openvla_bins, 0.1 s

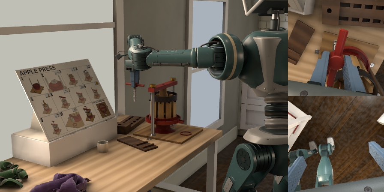R 683 -110 2024, -1 98 22, 94 -7 32, 110. L -44 -59 1933, 0 98 21, 49 -18 85, 24. Base. Camera 601, 0 -98 -21

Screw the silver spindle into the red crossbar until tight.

128 128 128 128 128 128 255 141 114 125 128 130 128 1 128 128 128
